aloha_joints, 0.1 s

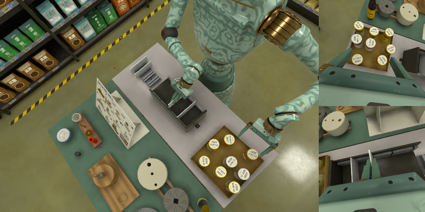R joints 40 -1 -72 90 28 -108 -73, 459 68 147, 68 0 -73, 0 -100 0, 3. L joints -35 52 39 126 76 -78 -143, 359 489 236, 60 4 -80, 8 -100 1, 110. Torso joints 430. Base. Camera 656 395 1173, -11 -33 -94, -76 64 -13
[-0.611, 0.912, 0.673, 2.202, 1.328, -1.361, -2.490, 1.00, 0.699, -0.020, -1.264, 1.574, 0.497, -1.894, -1.273, 0.03, 0.430, 0.000, 0.000, 0.000]

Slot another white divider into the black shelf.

[-0.611, 0.912, 0.673, 2.202, 1.328, -1.361, -2.490, 1.00, 0.703, -0.020, -1.263, 1.569, 0.499, -1.887, -1.276, 0.00, 0.430, 0.000, 0.000, 0.000]
